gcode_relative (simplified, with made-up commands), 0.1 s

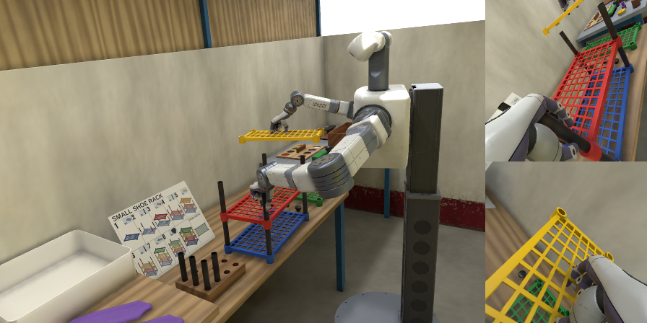R 547 -451 353, 0 1 -100, 100 2 0, 34, tips 15 11 124, 15 75 125, 6 45 63, -10 43 56, -22 42 51. L 448 210 249, 10 -14 -98, -53 83 -18, 24, tips 15 -27 124, 24 -66 125, 6 -66 125, -10 -41 64, -21 -39 58. Base. Camera 50 1474 848, 33 -89 -30, -94 -32 -10

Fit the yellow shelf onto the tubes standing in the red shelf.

T1 G91 G1 X0.0 Y0.0 Z0.0 A0.0 B0.0 C0.0 S18.4
T2 G91 G1 X0.0 Y0.0 Z5.0 A-0.4 B-0.4 C0.2 S15.7
